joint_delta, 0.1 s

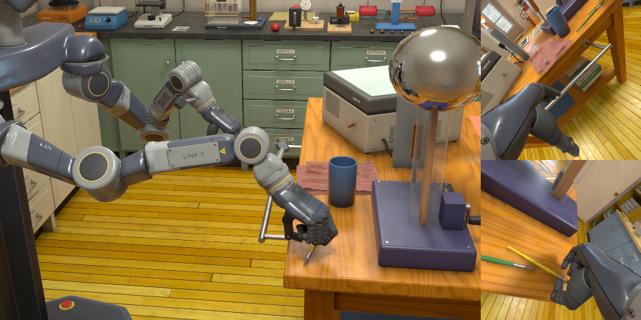R joints -2 84 -45 21 32 -64 22, 772 -105 800, 0 0 -100, 100 -5 0, 11, tips 18 28 106, 18 65 107, 6 43 74, -10 40 66, -22 39 60. L joints 67 51 -60 121 44 -98 24, 446 278 797, 0 0 -100, -100 0 0, 96, tips 15 12 123, 21 -106 124, 4 -106 125, -13 -107 122, -28 -104 102. Torso joints 377. Camera 1026 -1166 1463, -32 86 -40, 94 34 -2

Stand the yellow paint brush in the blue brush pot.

R501496500503499502502501t500500500i500502501m500501501r500500501l500500500
